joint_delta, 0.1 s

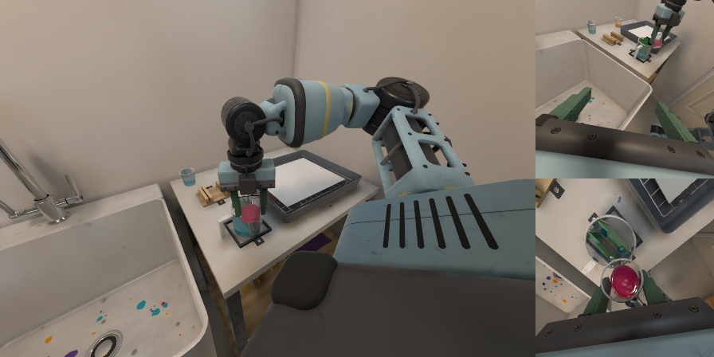R joints -2 114 48 126 -68 88 103, 393 -325 120, -1 -1 -100, -78 -63 1, 49. L joints 76 30 -17 126 -90 86 -11, 448 86 165, 14 -86 -50, -99 -17 1, 110. Torso joints 332. Base. Head -58 32. Camera 186 -76 405, 46 -72 -52, -84 -54 0

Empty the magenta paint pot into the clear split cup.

R489489501466546502460497 E501500
